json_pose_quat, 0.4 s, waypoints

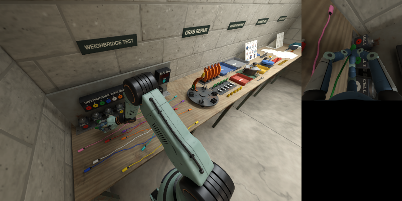R 569 269 925, 43 80 -42, 86 -22 45, 4, tips 0 -11 146, 7 4 145, -9 7 146. Base. Camera 40 167 1567, 62 -38 -69, -52 -85 0
{"arm": {"position": [0.569, 0.269, 0.925], "rotation": [0.147, -0.586, -0.607, -0.517], "gripper": 0.004, "thumb": [0.000, -0.011, 0.146], "index": [0.007, 0.004, 0.145], "middle": [-0.009, 0.007, 0.146]}, "base": [0.000, 0.000, 0.000]}

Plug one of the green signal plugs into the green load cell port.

{"arm": {"position": [0.552, 0.274, 0.938], "rotation": [0.070, -0.673, -0.512, -0.529], "gripper": 0.000, "thumb": [0.000, -0.008, 0.145], "index": [0.006, 0.003, 0.144], "middle": [-0.005, 0.003, 0.144]}}
